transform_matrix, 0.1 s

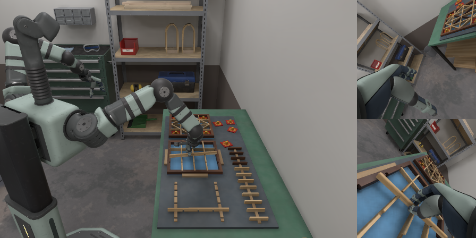R 482 -410 49, 0 1 -100, 84 54 0, 2, tips 12 31 104, 20 45 105, 6 46 106, -8 36 47. L 482 184 253, 0 0 -100, -100 0 0, 81, tips 13 10 103, 18 -89 104, 3 -89 105, -11 -90 102. Base. Camera -469 -877 834, 76 43 -48, 49 -87 1
right matrix: -0.537 0.844 -0.004 0.482 0.844 0.537 0.006 -0.410 0.007 0.000 -1.000 0.049; gripper: 0.002; thumb: 0.012 0.031 0.104; index: 0.020 0.045 0.105; middle: 0.006 0.046 0.106; ring: -0.008 0.036 0.047
left matrix: 0.000 -1.000 -0.002 0.482 -1.000 0.000 0.002 0.184 -0.002 0.002 -1.000 0.253; gripper: 0.081; thumb: 0.013 0.010 0.103; index: 0.018 -0.089 0.104; middle: 0.003 -0.089 0.105; ring: -0.011 -0.090 0.102
base: 0.000 0.000 0.000

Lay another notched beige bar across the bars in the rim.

right matrix: -0.539 0.842 -0.004 0.482 0.842 0.539 0.007 -0.410 0.008 0.000 -1.000 0.048; gripper: 0.000; thumb: 0.013 0.036 0.103; index: 0.019 0.043 0.105; middle: 0.006 0.043 0.105
left matrix: 0.000 -1.000 -0.001 0.482 -1.000 0.000 0.001 0.184 -0.001 0.001 -1.000 0.253
